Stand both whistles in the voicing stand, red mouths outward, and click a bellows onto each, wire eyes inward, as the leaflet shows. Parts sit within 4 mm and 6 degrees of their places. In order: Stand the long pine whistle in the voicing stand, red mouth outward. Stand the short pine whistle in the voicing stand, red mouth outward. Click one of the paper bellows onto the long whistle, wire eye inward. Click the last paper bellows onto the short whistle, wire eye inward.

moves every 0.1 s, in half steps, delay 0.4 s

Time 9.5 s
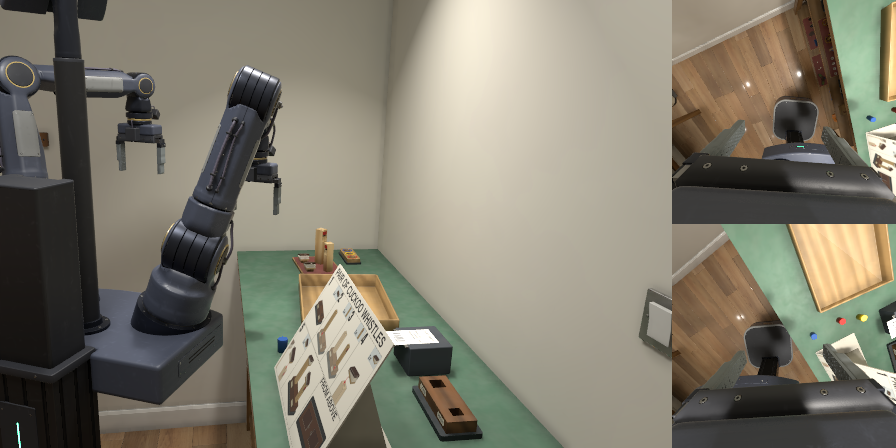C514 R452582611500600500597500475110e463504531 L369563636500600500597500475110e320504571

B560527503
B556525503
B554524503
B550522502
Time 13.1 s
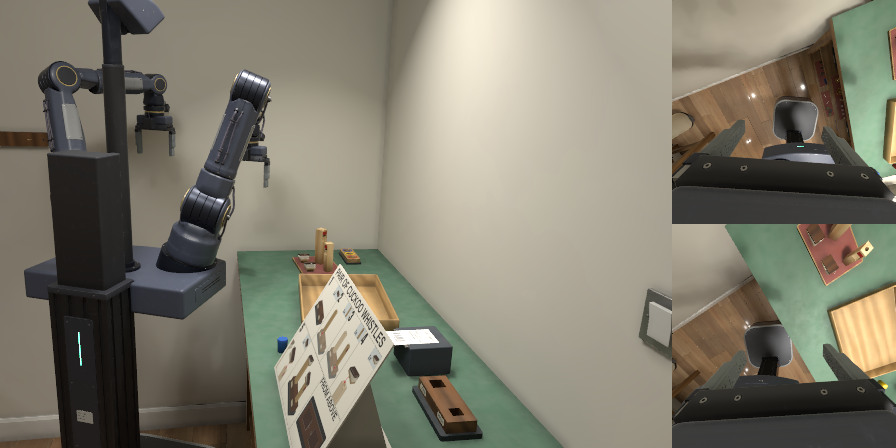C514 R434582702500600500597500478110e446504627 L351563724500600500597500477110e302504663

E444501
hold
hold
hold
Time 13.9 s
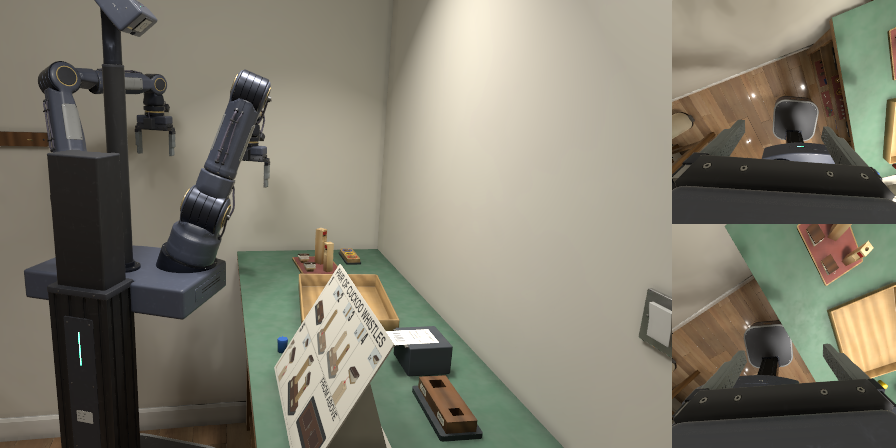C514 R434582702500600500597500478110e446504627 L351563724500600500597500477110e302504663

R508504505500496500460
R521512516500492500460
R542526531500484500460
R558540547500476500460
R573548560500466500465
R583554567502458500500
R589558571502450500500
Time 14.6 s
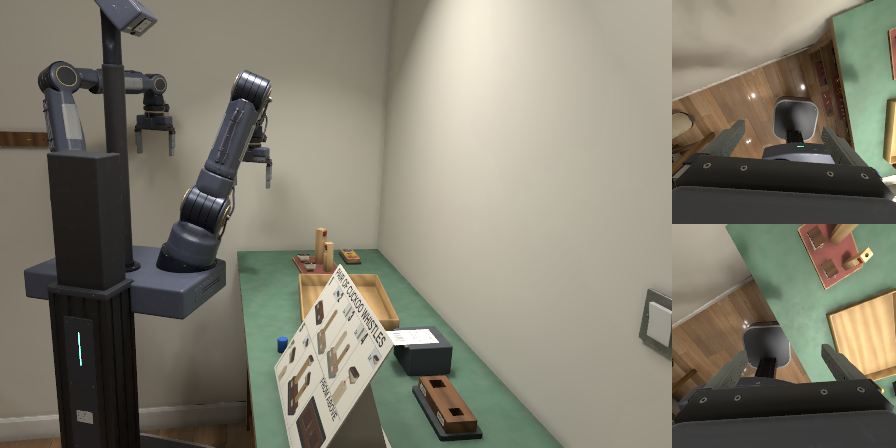C514 R438585706500600500599500484091e447505631 L350563724500600500597500477110e302504663

R589556571502442498500
R589556571502436498500
R588558573502434500500
R588558573500438500500
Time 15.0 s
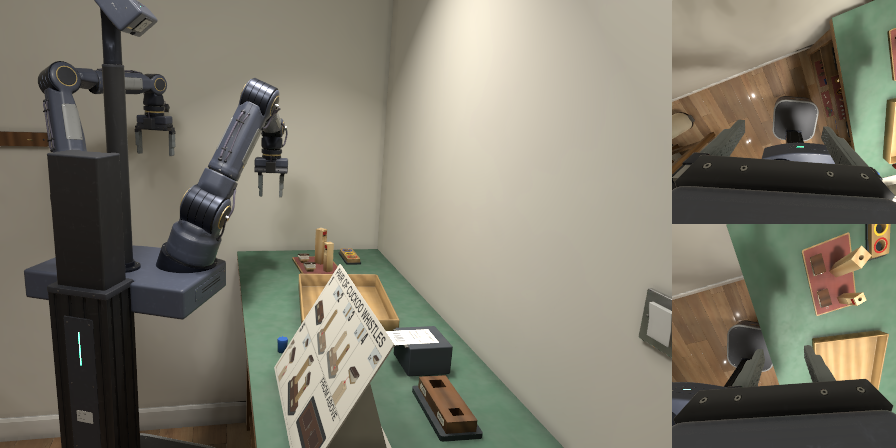C514 R453595718499600499600501509056e450509642 L351563725500600500597500477110e302504663

R588556573502446498500
R587556571502456498500
R581554567502464498500
R562548553502472498500
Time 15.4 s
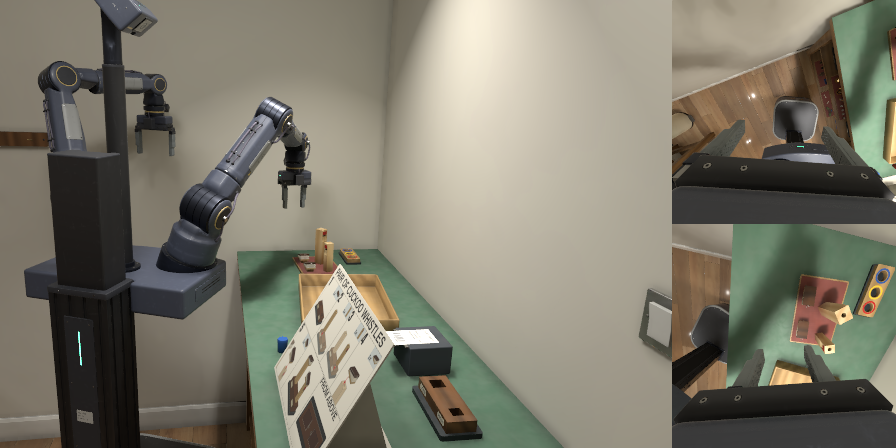C514 R472608734499600499585501552056e458522659 L351563724500600500597500477110e302504662

R543538538502482498500
R524526520502490498500
R509518507
R500508500
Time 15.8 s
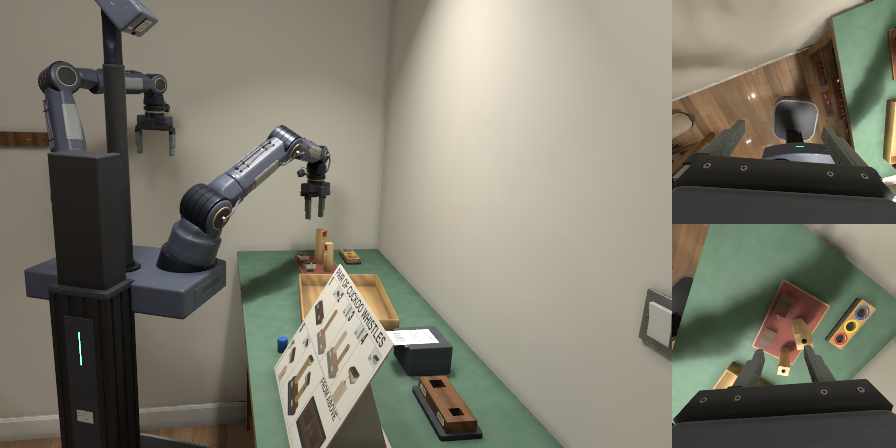C514 R490620749499600499565501576056e465543675 L351563725500600500597500477110e302504662

R498502500500500500500
R498500500
hold
hold
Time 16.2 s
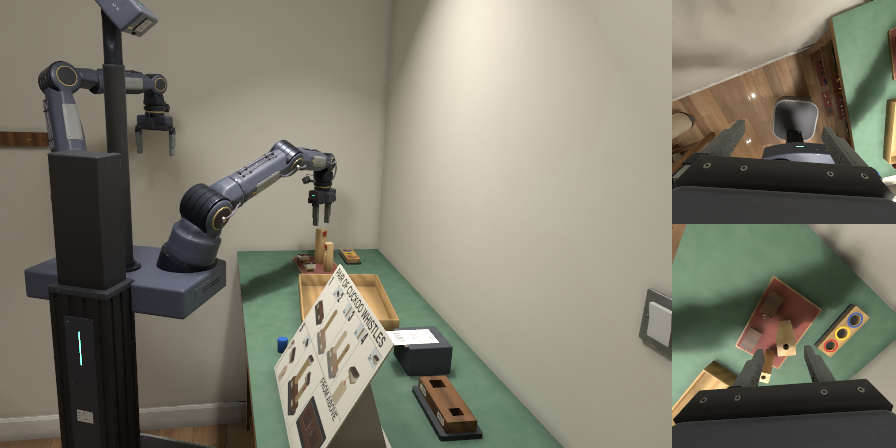C514 R494626753500600500560500580056e465555681 L351563724500600500597500477110e302504662

hold
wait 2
R496496496
hold
hold
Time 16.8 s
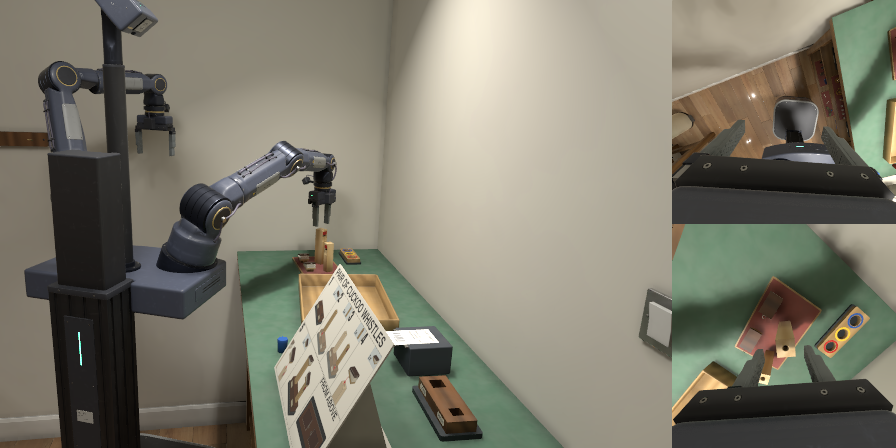C514 R494626753500600500560500580056e465556681 L351563724500600500597500477110e302504662

hold
R500508498
R502520500
R502540500
R500550498
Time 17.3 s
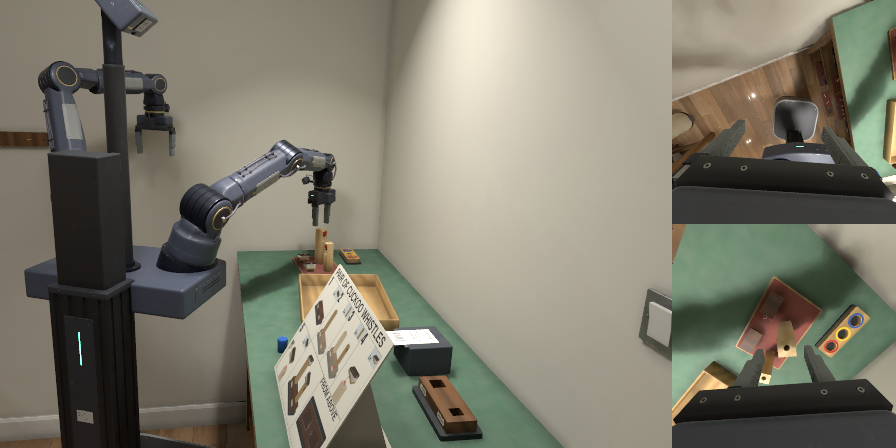C514 R494626753500600500560500580056e465555681 L351563724500600500597500477110e302504662

R498544496
R498530498
R500518498
R500514498500500500467
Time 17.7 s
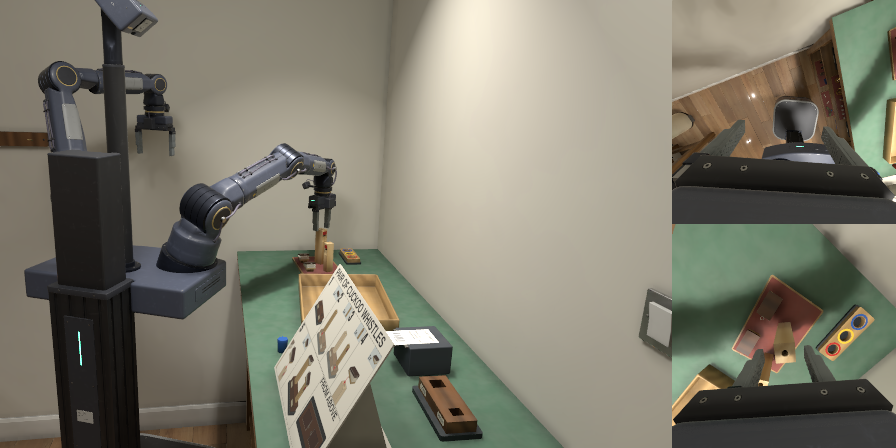C514 R495633753500600500560501580056e466559682 L351563724500600500597500477110e302504662

R498508498
R498502498
hold
hold
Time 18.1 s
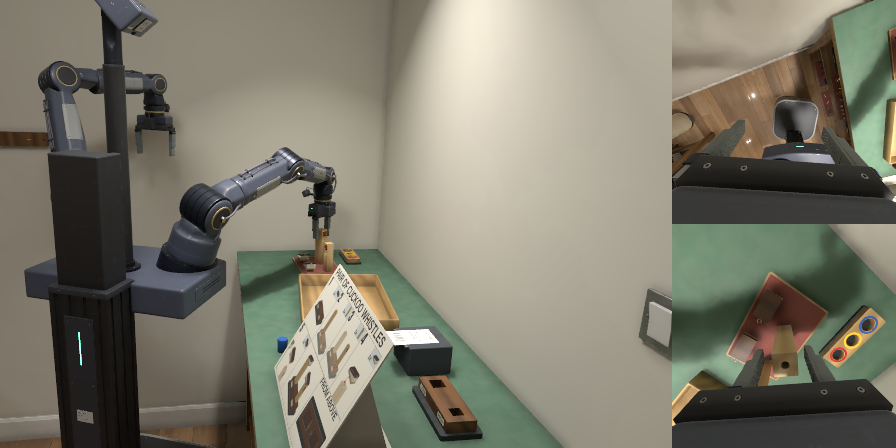C514 R495638753500600500560500580056e466561682 L351563724500600500597500477110e302504662

R498498498
hold
hold
R498498498502500500490
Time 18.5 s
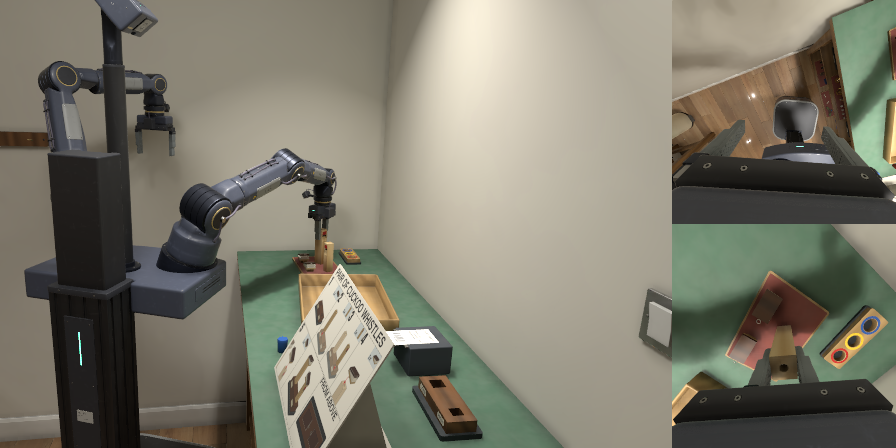C514 R495639753500600500560501580030e467562683 L351563724500600500597500477110e302504662

hold
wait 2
R498488498
R498474498
R498456498500502498500
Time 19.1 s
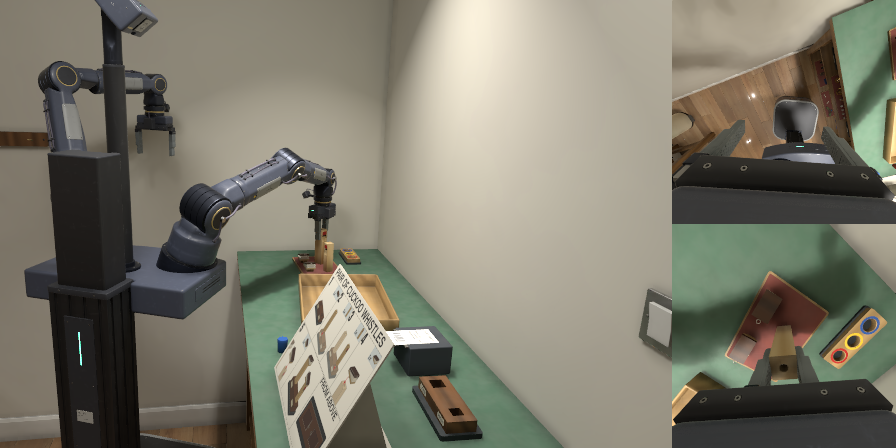C514 R495639753499600500560500580030e467561682 L351563724500600500597500477110e302504662

R498440494500506498500
R501418482500514500500
R503402466500520502500
R507404438500530500500
R513420415500540500500
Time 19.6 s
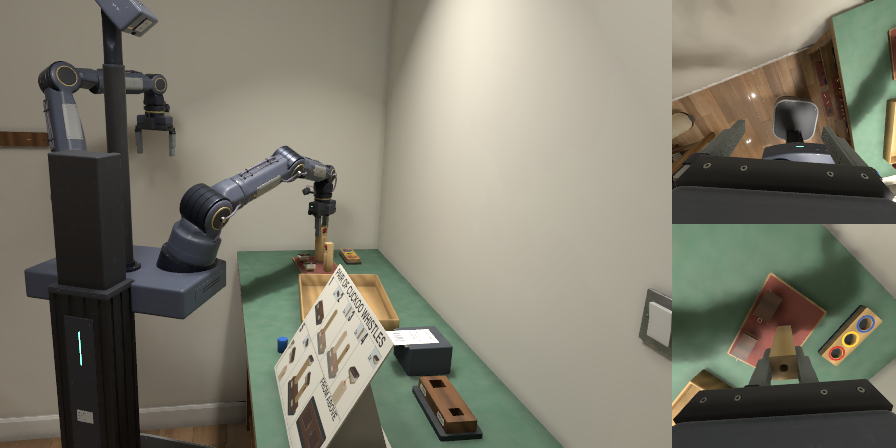C514 R495635753500600500560500580029e466559682 L351563724500600500597500477110e302504662

R517446395498548502500
R520466383498556502500
R520482377500568500500
R520492379500576500500
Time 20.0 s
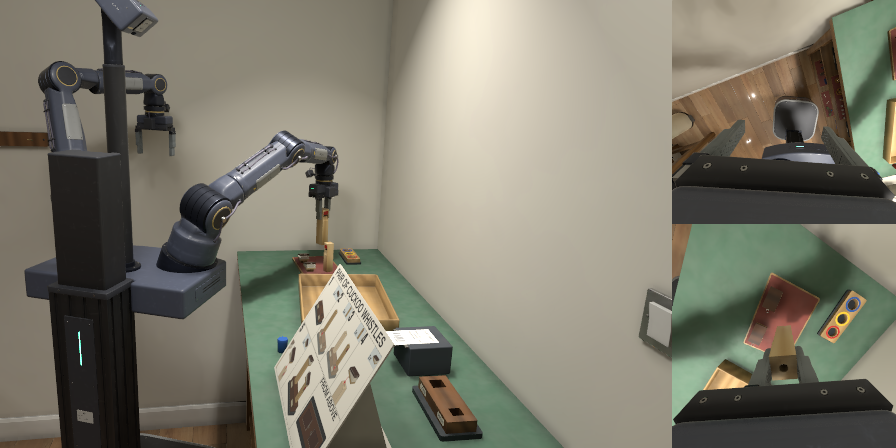C514 R496616746500600501572499570029e467544674 L351563725500600500597500477110e302504662

R520494375498584502500
R520494377500588502500
R524494380500586500500
R529494384500580500500
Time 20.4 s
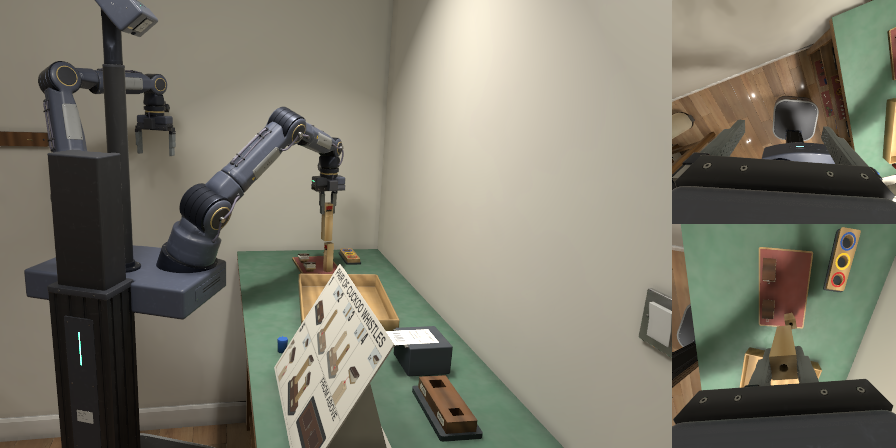C514 R501608720500600501596499528029e467523650 L351563724500600500597500477110e302504662

R540494383498574500500
R549494388498566500500
R558496404500554500500
R563504421500544500500
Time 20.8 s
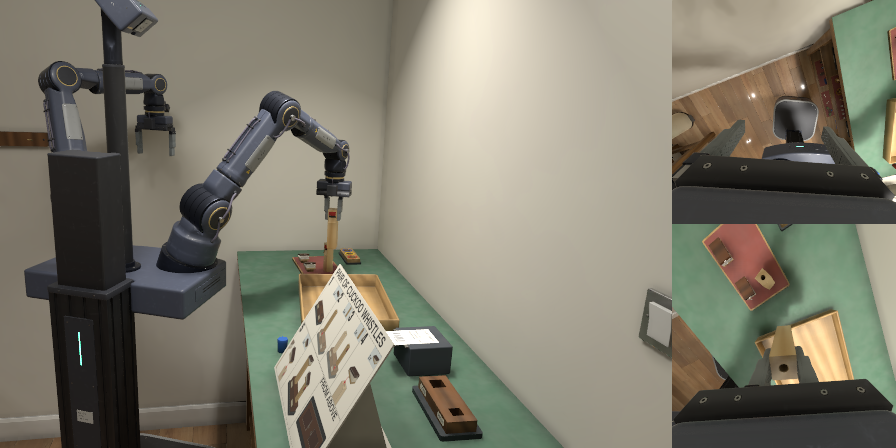C514 R507608694500600501594500466029e463515636 L351563724500600500597500477110e302504663

R553524444500536500500
R535542467500528500500e528520506
R517542483498520500500
R505530492500512498500
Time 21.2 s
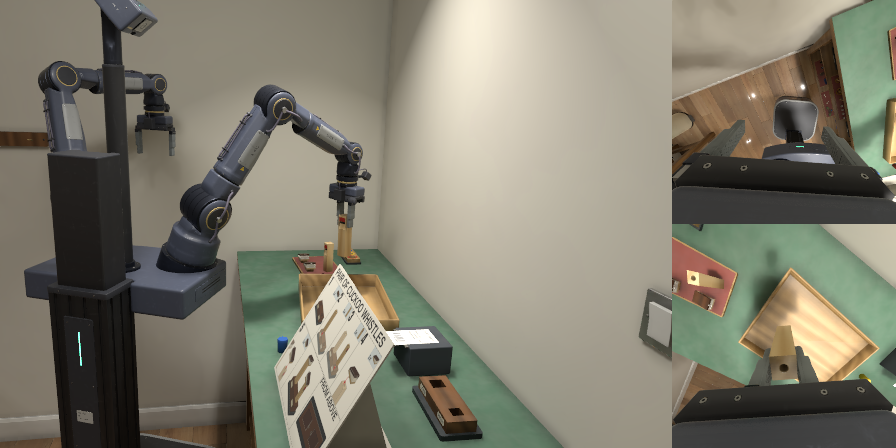C514 R516607674500600500572500430029e462513630 L351563724500600500597500477110e302504663

R498514498
hold
R496498500500500500500
hold
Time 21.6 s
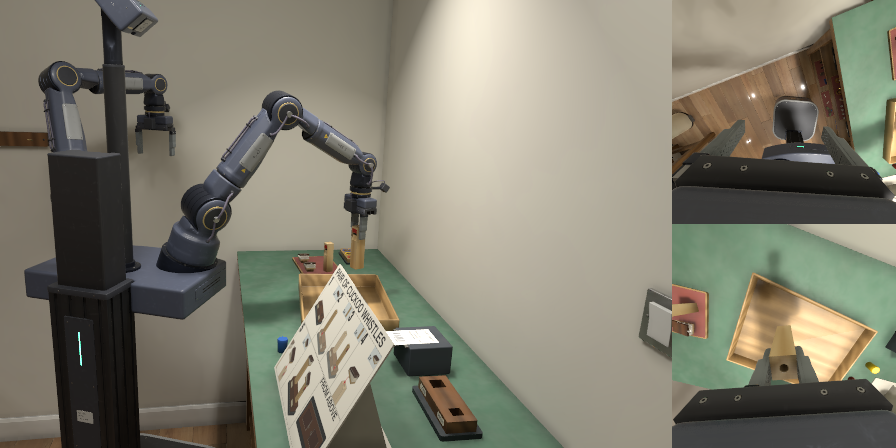C514 R525614666499600500555500416029e467516631 L351563724500600500597500477110e302504663

hold
B493497500
B482492500
B469486500
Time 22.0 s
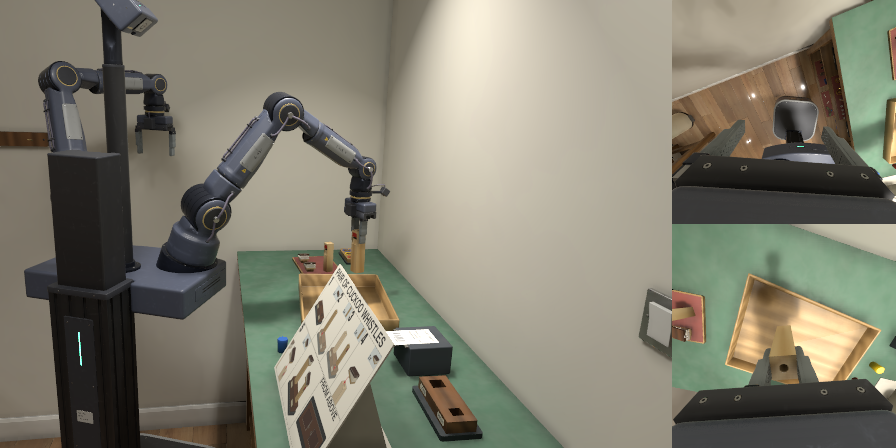C514 R525616666500600500553500415029e468517631 L351563724500600500597500477110e302504663

B458481499
B449477499
B445475499
B444474500
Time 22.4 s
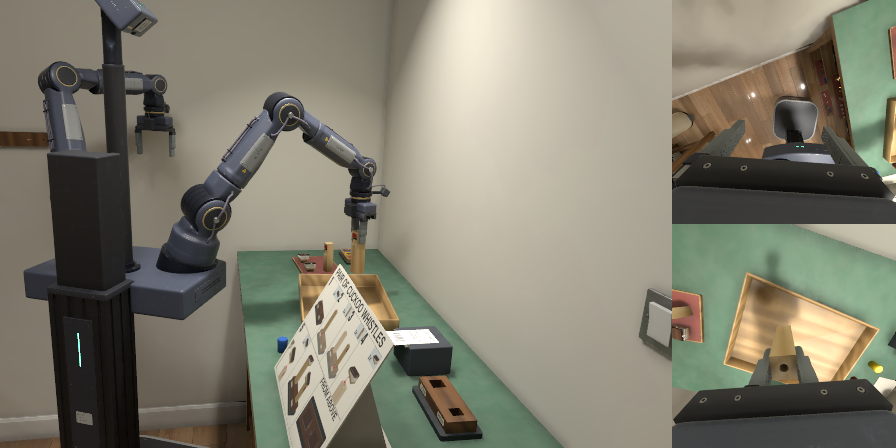C514 R526616663500600500553499415029e468517628 L351563722500600499597500477110e303504659

B446475500
B453479499
B461482499
B473487500
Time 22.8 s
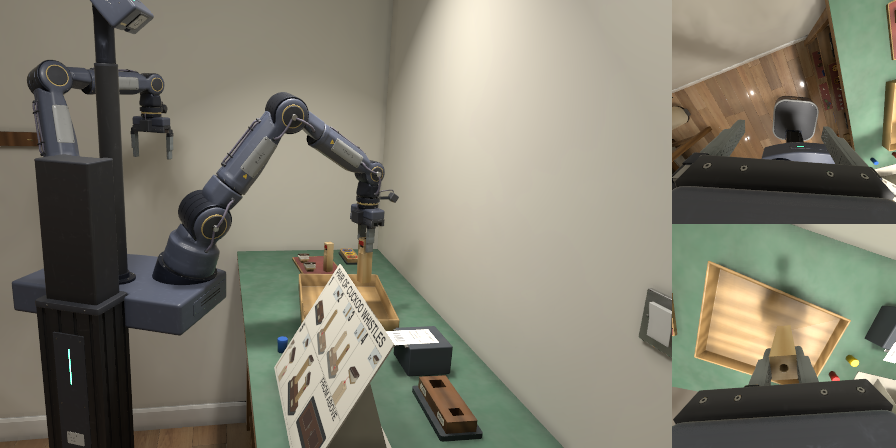C514 R530616640500600500553500415029e472517606 L356562698500600500597500477110e307504637

B485493500
hold
hold
hold
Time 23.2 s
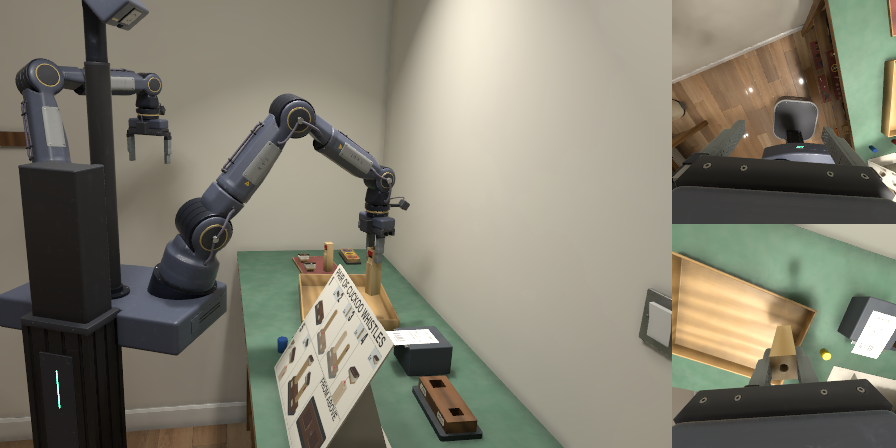C514 R535616618500600500552500415029e477517584 L361562676500600500597500477110e312504616

hold
hold
hold
hold
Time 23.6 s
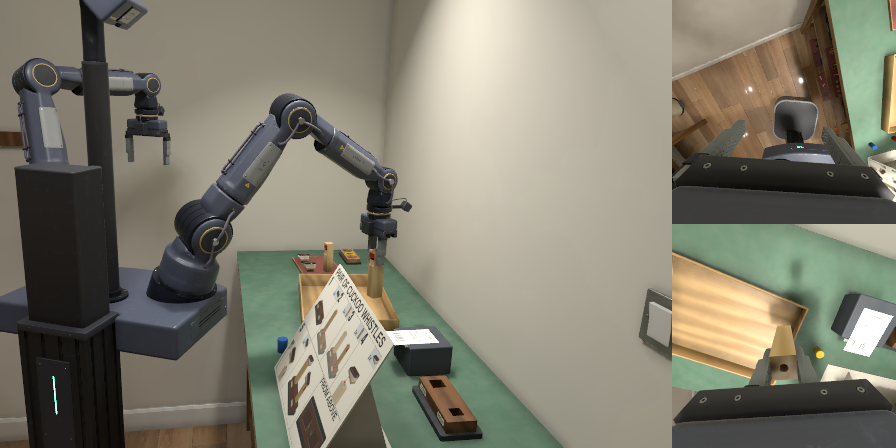C514 R536616614500600500553500415029e478517580 L361563673500600500597500477110e313504611

R498498496
R501498486500506500500
R506498470500514500500
R516500445500528500500
R526500420500540500500
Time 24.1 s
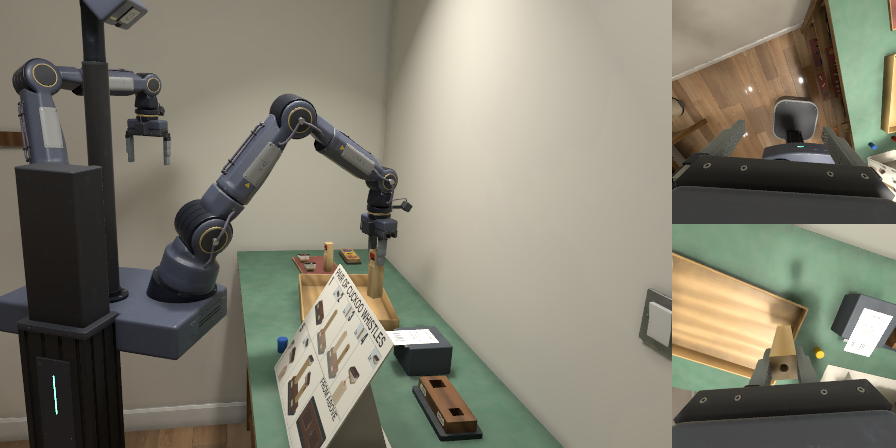C514 R536616614500600500552500415029e478517580 L362563673500600500597500477110e313504611

R532500396500556500500
R537500383500568500500
R540502377500584498500
R539502379500592498500
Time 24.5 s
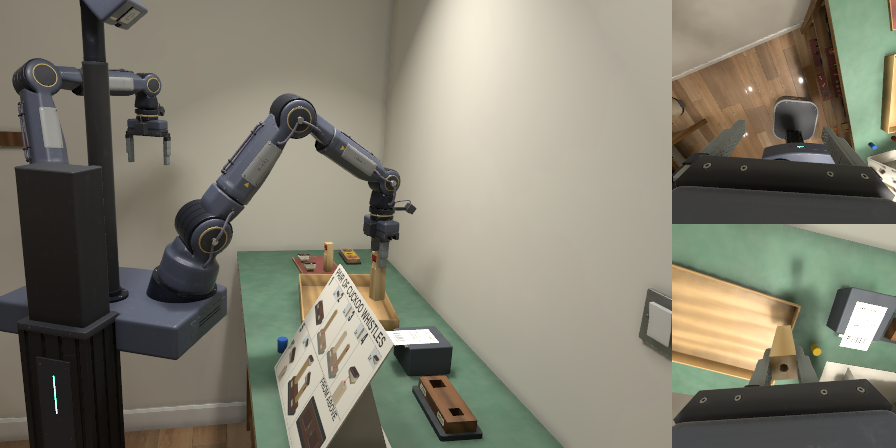C514 R538617608500600500543500410029e478516578 L362563673500600500597500477110e313504611

R540502375500600500500
R537502381500600500500
R538502377500598498500
R538502375500592498500
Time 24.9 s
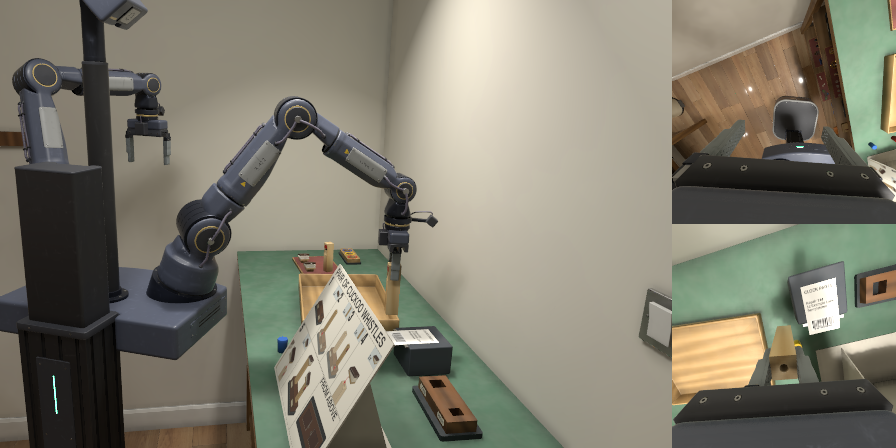C514 R547617581500600500485500401029e481518573 L362563673500600500597500477110e313504611

R540502375500580498500
R539506379500566498500
R532518392500548498500
R525532414500534500500
